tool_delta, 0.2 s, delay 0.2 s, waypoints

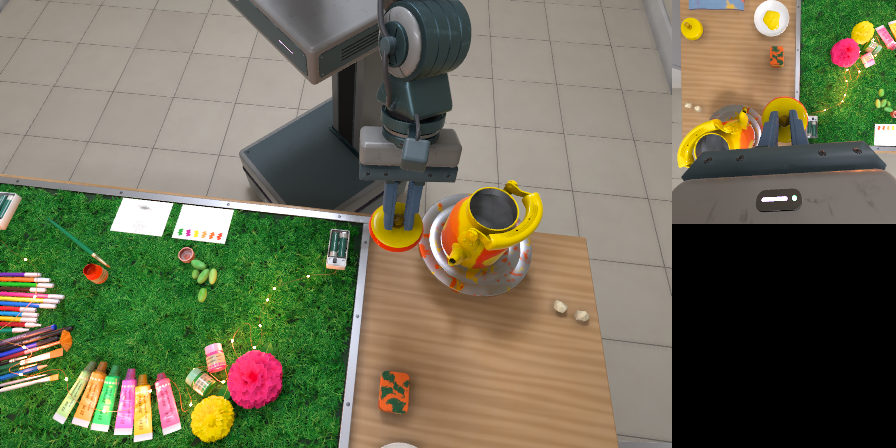R 78 481 249, -2 91 -41, -100 -1 4, 15. Camera 720, -1 89 45, 100 1 0

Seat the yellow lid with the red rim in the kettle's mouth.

R472407477500500499485
